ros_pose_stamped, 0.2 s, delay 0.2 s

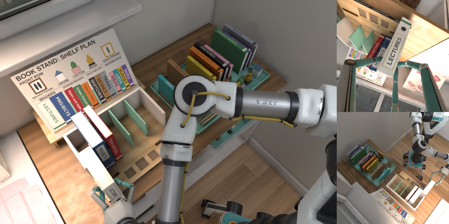R 610 92 216, 66 -43 -61, 58 82 5, 31, tips 0 -39 198, 8 11 195, -4 12 193. Base. Camera 350 214 1007, 18 -49 -85, -94 -34 0
pose: {position: {x: 0.6096, y: 0.0924, z: 0.2161}, orientation: {x: 0.283, y: 0.852, z: -0.110, w: 0.427}}
gripper: {position: 0.0315}
thumb: {thumb_x: 0.0000, thumb_y: -0.0395, thumb_z: 0.1975}
index: {index_x: 0.0083, index_y: 0.0113, index_z: 0.1952}
middle: {middle_x: -0.0039, middle_y: 0.0123, middle_z: 0.1934}
base: {forward: 0.0000, left: 0.0000, turn_left: 0.000}

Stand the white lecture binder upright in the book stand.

pose: {position: {x: 0.6110, y: 0.0906, z: 0.2142}, orientation: {x: 0.285, y: 0.853, z: -0.113, w: 0.423}}
gripper: {position: 0.0562}
thumb: {thumb_x: 0.0000, thumb_y: -0.0531, thumb_z: 0.1974}
index: {index_x: 0.0215, index_y: 0.0193, index_z: 0.1960}
middle: {middle_x: -0.0144, middle_y: 0.0183, middle_z: 0.1929}
base: {forward: 0.0002, left: -0.0001, turn_left: 0.000}
